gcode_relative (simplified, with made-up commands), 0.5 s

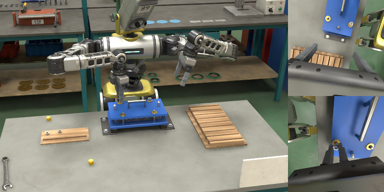R 255 -82 130, 0 0 -100, 94 34 0, 16. L 312 202 233, 1 -31 -95, -100 -1 0, 110. Base. Camera 1961 -243 1002, -88 14 -45, 16 99 1

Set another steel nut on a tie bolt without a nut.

T1 G91 G1 X-0.9 Y-0.5 Z-13.1 A0.0 B0.0 C0.0 S0.0
